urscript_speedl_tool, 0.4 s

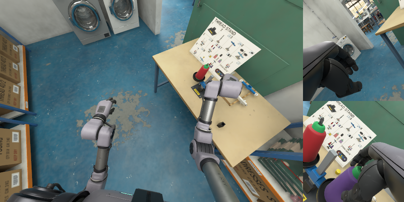R 430 545 346, 18 96 20, 62 -26 74, 60, tips 15 9 124, 24 83 125, 5 84 126, -11 41 63, -27 38 57. L -247 619 233, 1 90 43, -10 43 -90, 25, tips 15 -27 124, 22 -67 125, 5 -67 125, -11 -40 66, -27 -38 59. Base. Head 9 67. Camera 739, 0 92 40, 100 0 0

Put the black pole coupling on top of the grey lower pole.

speedl(in_tool([-0.001, 0.001, -0.009, 0.00, 0.00, 0.00]), a=5) # right
rq_move(92) # right
set_thumb([0.000, -0.003, 0.000]) # right
set_index([-0.001, 0.004, 0.000]) # right
set_middle([0.000, 0.000, 0.000]) # right
set_ring([0.000, -0.001, 0.003]) # right
set_little([0.001, -0.002, 0.003]) # right
speedl(in_tool([0.000, 0.000, 0.000, 0.00, 0.00, 0.00]), a=5) # left
rq_move(190) # left
set_thumb([0.000, 0.000, 0.000]) # left
set_index([0.000, 0.000, 0.000]) # left
set_middle([0.000, 0.000, 0.000]) # left
set_ring([0.000, 0.000, 0.000]) # left
set_little([0.000, 0.000, 0.000]) # left
set_base([0.000, 0.000, 0.000])
set_head([0.00, 0.00])
